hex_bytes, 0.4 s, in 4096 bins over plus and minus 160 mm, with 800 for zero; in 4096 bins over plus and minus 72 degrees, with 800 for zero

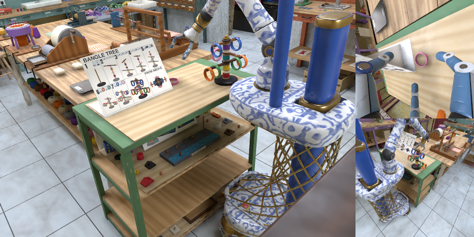R -24 538 1631, -63 78 -6, 77 62 -13, 100, tips 0 -58 147, 50 29 147, -50 29 147. Base. Camera 1560, -4 51 86, 100 7 0

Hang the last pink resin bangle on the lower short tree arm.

6247E3C4F7B288B7B64C2800800800800800800800800800800800800
